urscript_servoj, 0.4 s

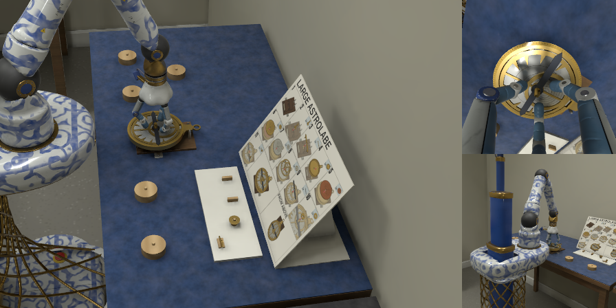R joints -28 29 -14 128 16 25 2, 402 97 61, 0 0 -100, 100 0 0, 42, tips 0 -30 146, 24 14 147, -25 14 146. Torso joints 531. Base. Camera 265 -1357 1266, 18 72 -67, 98 -19 6
servoj([-0.4907, 0.4985, -0.2432, 2.2321, 0.2729, 0.4386, 0.0289])
rq_move(179)
set_thumb([0.000, -0.030, 0.146])
set_index([0.024, 0.014, 0.147])
set_middle([-0.025, 0.014, 0.146])
set_torso([0.531])
set_base([0.000, 0.000, 0.0000])

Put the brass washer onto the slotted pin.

servoj([-0.5071, 0.4755, -0.2651, 2.2321, 0.2698, 0.4636, 0.0288])
rq_move(177)
set_thumb([0.000, -0.030, 0.147])
set_index([0.025, 0.014, 0.147])
